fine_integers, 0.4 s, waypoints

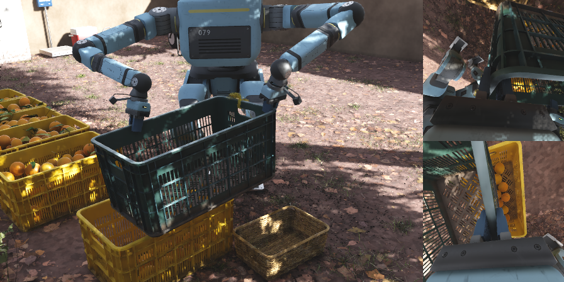R 647 -302 592, 29 -17 -94, -73 -67 -10, 14. L 578 210 640, -25 -22 -94, 68 -73 -1, 14. Camera 2185 125 1149, -93 -8 -37, -7 100 -3
64664,-30173,59241,27919,-12534,5191,1449,57837,21023,64003,27818,10955,-4779,1433

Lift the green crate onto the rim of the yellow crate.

66431,-42176,57972,27730,-11951,5991,0,58492,9050,59129,27018,10842,-4423,0
